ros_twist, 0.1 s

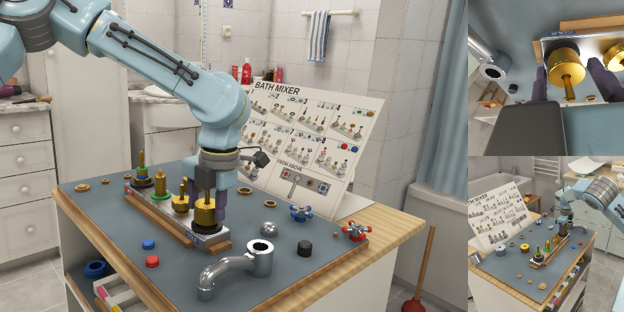R 564 -94 887, 0 0 -100, -11 99 0, 58. Base. Camera 188 -541 1179, 64 70 -30, 75 -66 4

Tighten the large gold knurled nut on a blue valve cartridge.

twist: {linear: {x: 0.054, y: 0.024, z: 0.003}, angular: {x: -0.01, y: 0.00, z: 2.08}}
gripper: {position: 0.058}
cmd_vel: {linear: {x: 0.000, y: 0.000}, angular: {z: 0.00}}
